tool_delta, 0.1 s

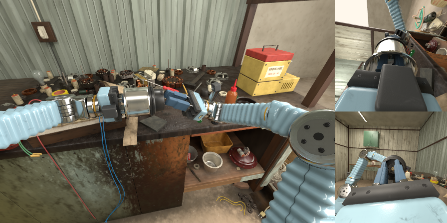R 5 219 389, -85 -45 -27, -18 -24 95, 22. L -69 226 378, 98 1 18, -1 100 3, 21. Camera 417, 0 57 82, 100 0 0

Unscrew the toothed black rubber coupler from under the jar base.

R500500498489493523500 L501499500500500553480
